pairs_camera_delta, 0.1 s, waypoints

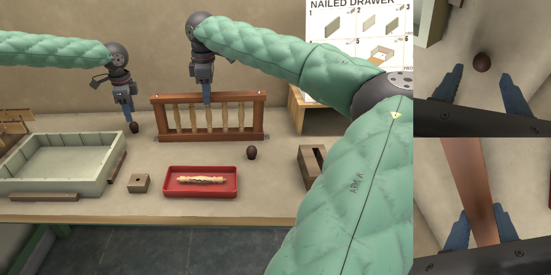R 2 -126 850, 8 80 59, -7 60 -80, 33. L -272 -85 966, 8 80 59, -9 -58 81, 54. Camera 1360, -7 -80 -59

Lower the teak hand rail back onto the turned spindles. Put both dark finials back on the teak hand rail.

R: rotation rx=+0.1 ry=-0.1 rz=+0.1 grip=+19 | L: position x=+0 y=+0 z=+0 rotation rx=-0.1 ry=+0.2 rz=+0.1
